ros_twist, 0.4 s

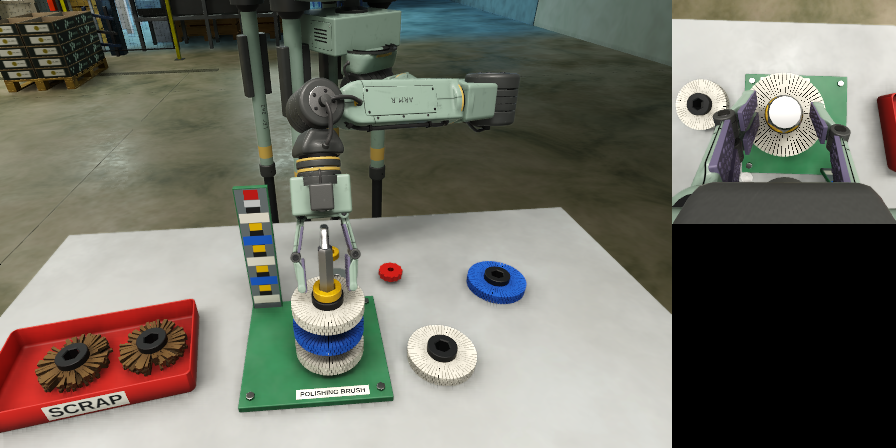R 655 -424 169, 43 -25 -87, -50 -87 0, 58. Base. Camera 1049 -675 563, -69 47 -54, 58 82 -3

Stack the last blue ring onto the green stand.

twist: {linear: {x: -0.011, y: 0.008, z: 0.022}, angular: {x: 0.00, y: 0.00, z: 0.00}}
gripper: {position: 0.058}
cmd_vel: {linear: {x: 0.000, y: 0.000}, angular: {z: 0.000}}
